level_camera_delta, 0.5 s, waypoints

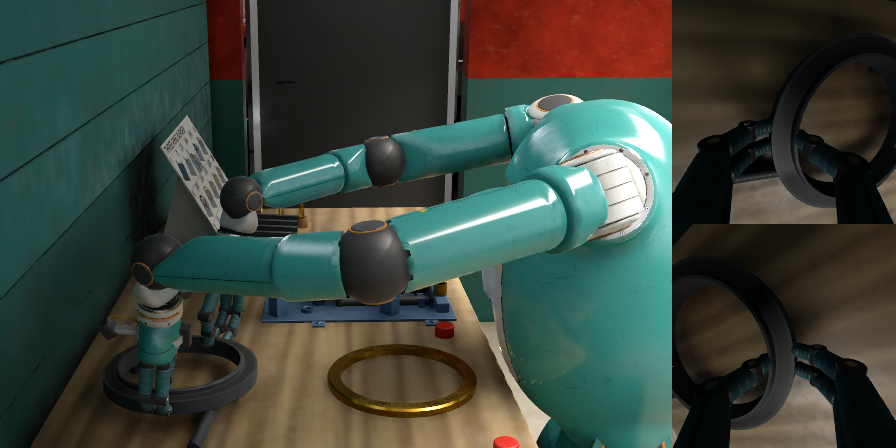R -202 582 1332, -20 96 -20, 34 26 91, 18, tips 0 -20 145, 12 16 146, -12 16 146. L -250 583 1127, -9 96 28, 8 -27 96, 18, tips 0 17 145, 12 -18 146, -12 -19 146. Base. Camera 628, 0 28 96, 100 0 0

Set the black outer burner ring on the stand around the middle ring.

R501447500499500501485t500535480i500475487m500473487 L500446500501500500485t500467480i500526488m500527487
